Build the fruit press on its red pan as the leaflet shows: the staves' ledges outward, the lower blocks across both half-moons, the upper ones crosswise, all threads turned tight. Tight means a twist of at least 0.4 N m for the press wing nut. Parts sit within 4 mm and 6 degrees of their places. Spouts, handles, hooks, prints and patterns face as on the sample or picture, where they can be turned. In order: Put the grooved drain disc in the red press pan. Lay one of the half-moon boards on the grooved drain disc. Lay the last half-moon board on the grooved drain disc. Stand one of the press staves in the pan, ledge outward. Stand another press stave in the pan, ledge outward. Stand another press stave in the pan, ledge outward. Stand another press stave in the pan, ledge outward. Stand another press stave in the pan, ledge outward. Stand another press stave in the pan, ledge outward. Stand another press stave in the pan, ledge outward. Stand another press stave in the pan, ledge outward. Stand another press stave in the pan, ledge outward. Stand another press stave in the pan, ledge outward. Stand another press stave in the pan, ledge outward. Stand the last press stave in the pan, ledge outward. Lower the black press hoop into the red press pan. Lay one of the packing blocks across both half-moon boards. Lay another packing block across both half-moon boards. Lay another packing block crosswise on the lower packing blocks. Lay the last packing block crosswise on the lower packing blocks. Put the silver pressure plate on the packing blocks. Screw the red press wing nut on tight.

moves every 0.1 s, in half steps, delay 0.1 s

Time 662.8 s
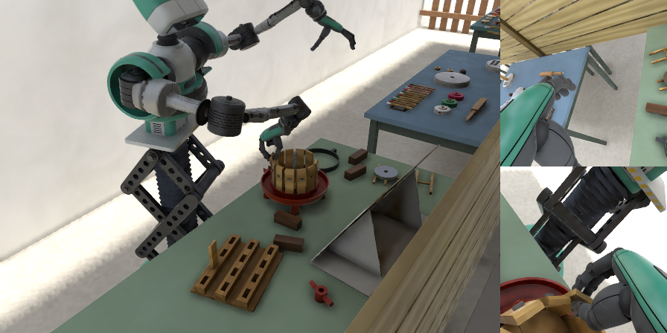C531 R516694586504600507406501533005t515535624i524556625m507556625r490542556l478541551e484624522 L580625675500600500400500498096t515532611i521375611m504375613r488374608l470378588e495620715

R505502509494500509500
R503506509493500505500
R503510507
R505510505496500501500
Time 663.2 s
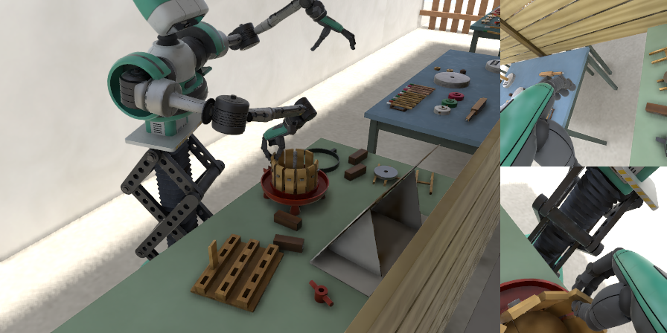C531 R517695587498600503406497533005t515536624i524556625m507556625r490542556l478541551e486625527 L580625675500600500400500498096t515532611i521375611m504375613r488374608l470378588e495620715

R508508501496500501500t503523491i497487495r500501500
R506506501496500501500
hold
hold
